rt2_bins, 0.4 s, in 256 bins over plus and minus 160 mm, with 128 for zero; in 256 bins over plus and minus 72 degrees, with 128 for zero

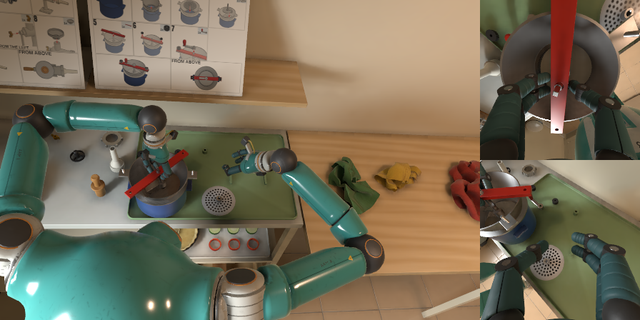R 481 -147 173, 36 60 -72, 86 -52 -1, 35, tips 0 -26 146, 12 25 146, -12 26 147. L 399 69 154, -1 0 -100, -50 -86 0, 27, tips 0 21 146, 12 -22 147, -12 -22 147. Base. Camera -162 -180 1033, 61 1 -79, 18 -98 13

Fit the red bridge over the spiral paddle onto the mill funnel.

0 128 128 128 128 128 128 184 128 128 128 128 128 128 128 128 128 128 128 128 128 128 128 242 128 117 123 128 136 125 128 136 125 128 128 128
